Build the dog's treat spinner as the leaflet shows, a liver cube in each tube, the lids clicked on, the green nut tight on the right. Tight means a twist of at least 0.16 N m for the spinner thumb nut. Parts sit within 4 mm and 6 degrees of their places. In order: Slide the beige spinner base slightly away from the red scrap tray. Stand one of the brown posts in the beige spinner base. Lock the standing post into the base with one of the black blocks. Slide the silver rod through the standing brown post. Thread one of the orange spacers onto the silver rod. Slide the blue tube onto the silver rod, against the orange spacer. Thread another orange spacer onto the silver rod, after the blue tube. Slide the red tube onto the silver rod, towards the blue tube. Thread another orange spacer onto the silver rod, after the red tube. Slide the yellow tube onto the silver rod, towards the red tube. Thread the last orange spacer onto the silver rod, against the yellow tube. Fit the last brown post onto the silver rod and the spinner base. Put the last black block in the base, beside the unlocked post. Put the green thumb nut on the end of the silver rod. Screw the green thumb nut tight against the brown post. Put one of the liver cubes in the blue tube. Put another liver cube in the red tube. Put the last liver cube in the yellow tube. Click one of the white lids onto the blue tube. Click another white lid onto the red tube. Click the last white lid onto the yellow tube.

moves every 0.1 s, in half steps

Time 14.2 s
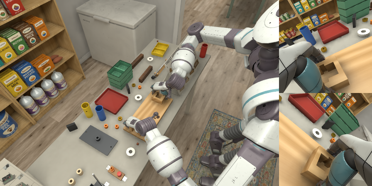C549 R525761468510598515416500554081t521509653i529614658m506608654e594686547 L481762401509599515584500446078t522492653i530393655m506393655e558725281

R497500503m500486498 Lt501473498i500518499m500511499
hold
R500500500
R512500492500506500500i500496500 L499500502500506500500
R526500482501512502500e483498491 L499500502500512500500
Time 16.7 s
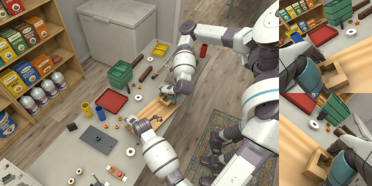C549 R538759458512599512429500571103t521498654i529624655m505621655e578677539 L482760401512599512571500430099t522502654i530382655m505382655e554720280

R494454493t501493500i501509497e469432493 L491452492t500505500
R493446492i500504499e468428491 L491438490
R494446493e470426490 L494428479
R494452495e474428489 L494416466502500499500
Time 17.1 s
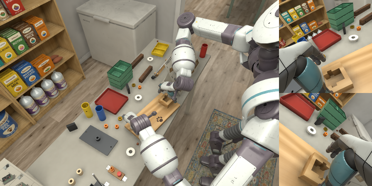C549 R537750456512599512429500570111t521494653i530631653m505621654e572663538 L481748399512599512571500430107t522506654i530379655m506379655e551716278

R494468495e485452492 L497412449
L500412435502502499500
R500498500i500499500 L503416424502504499500
Ri500498501 L505422419504504499500
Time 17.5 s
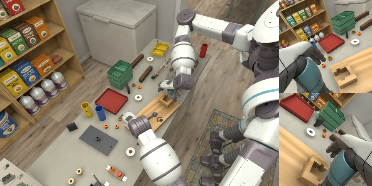C549 R537746456512598512429500571110t521494653i530629654m505621654e570656537 L481729385512598514570502429107t522506654i530379655m506379655e552704267

L508424414504504501500
Ri500498501 L509426412503504503500
Ri500497501 L511430409504506505500
L511432409502506506500
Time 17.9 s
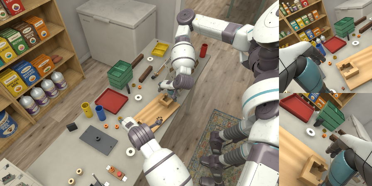C549 R536746456512598512429500571109t521494653i530627655m505621654e570656537 L483714367509598516568506427107t522506654i530379655m506379655e561688252

Ri500497500 L511432409502508508500
Ri500497500 L511434411500508508500e563368429
L511446424500506508500e558364443
Ri500498500 L509458439500506506500e550362458
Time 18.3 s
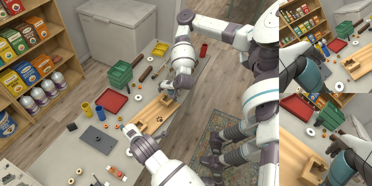C549 R537746456512598512429500571107t521494653i529623655m505621654e570657537 L485701350503599516563511423107t522506654i530379655m506379655e573663238

R500500500e500500500 L508464448500506506500e546348472
Re498500499 L507464448500506508500e549332483
L512462442501504510500e558336493
L514456433501504512500
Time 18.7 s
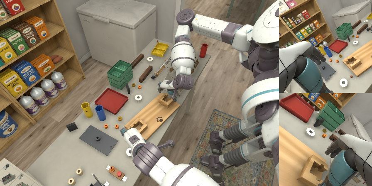C549 R536747456512598512429500571107t521494653i529622655m505621654e570656537 L487695341498599516560514421107t522506654i530379655m506379655e583631234

L516458435503504512500
L514464442503502512500
L508478458503500510500
L504492480
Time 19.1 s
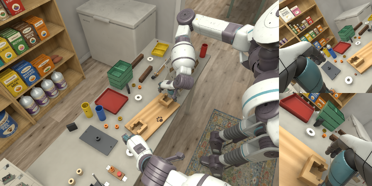C549 R537746456512598512429500571107t521494653i529622655m505621654e570656537 L489687329489598519557521421107t522506654i530379655m506379655e597616233

hold
L499502502
hold
Ri501500500
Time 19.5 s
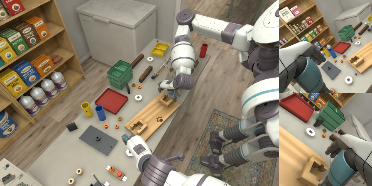C549 R536746456512598512429500571107t521494653i529622655m505621654e570656537 L489687329490598518557521421107t522506654i530379655m506379655e597616233

Rt500498500i502503500m501502500
Rt500495499i503506499m502505500
Rt500493498i503506499m503507500
Rt500494499i502505499m503507500
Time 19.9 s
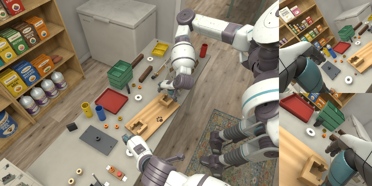C549 R537746456512598513429500571118t521489652i533628654m508627655e570656537 L489687329490598518557521421107t522506654i530379655m506379655e597616233

hold
hold
hold
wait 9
R485500527501500498500t500506501i500496501m500499500
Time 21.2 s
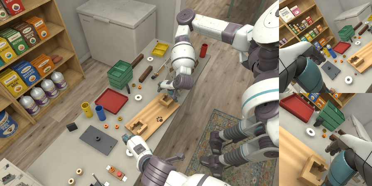C549 R537746456512598513429500571119t521486652i533630654m509630655e570656537 L489687329490598518557521421107t522506654i530379655m506379655e597616233

R469500559503502495500t500509501i500493501m500496500
R455500586502504493500t500512501i500490501m500492500
R450502598502502493500t500511500i500490500m500490500
R445500604503502495500t500511500i501490500m500489500
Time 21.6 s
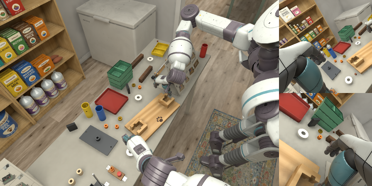C549 R530747468516598514430502572105t522497653i533620655m509624655e578652544 L489687329490598518557521421107t522506654i530379655m506379655e597616233

R447500603503502495500t500511500i501490500m500489500
R447498603503500495500i500490500m500489500
R449500603503498495500t500508500i500490500m500489500
R450498605501498498500i500496500m500495500
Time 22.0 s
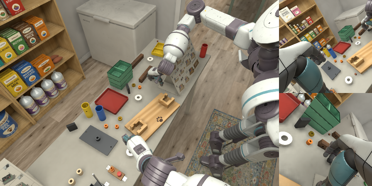C549 R519747490521597515431504572080t522509653i534608655m509611655e588648551 L489687329490598518557521421107t522506654i530379655m506379655e597616233

R450498605501498498500i500496500m500495500e535482521
R450498605501496498500i500499500m500499500
R449498603502494499500t500509500i499495500m500494500
R451498602502494499500t500501500i500499500m500498500
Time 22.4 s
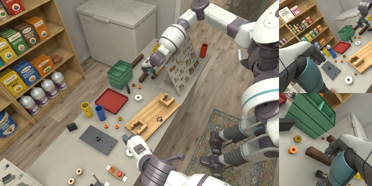C549 R507746514524596517429505570069t522515653i534603655m509605655e595645555 L489687329490598518557521421107t522506654i530379655m506379655e597616233

R453500603502494499500t500506500i500496500m500496500
R453500603502492501500t500496500i500501500m500500499
R453500603502490501500m500500499e514494506
R453500603504490501500m500501500
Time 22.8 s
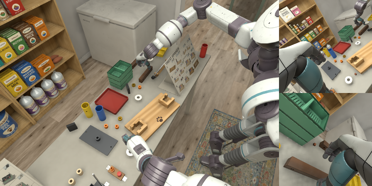C549 R497746535524595519425506566065t522516653i533601655m509602654e599645556 L489687329490598518557521421107t522506654i530379655m506379655e597616233

R453500603505490503500
R455506603505490503500
R458508604505488503500
R459518602507488502500
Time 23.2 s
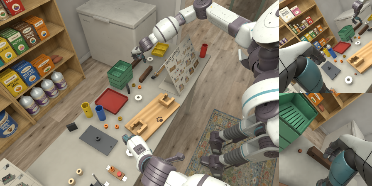C549 R488747557522595523421504561068t522514653i533602655m509603654e599645557 L489687329490598518557521421107t522506654i530379655m506379655e597616233

R462528599507488504500
R469532580506490505500
R480528558505492503500
R490518528
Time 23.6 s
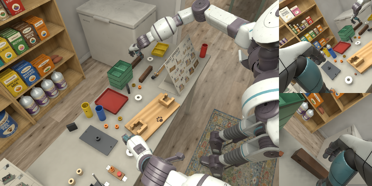C549 R481752574520594528417501555068t522514653i533602655m509603654e597649555 L489687329490598518557521421107t522506654i530379655m506379655e597616233

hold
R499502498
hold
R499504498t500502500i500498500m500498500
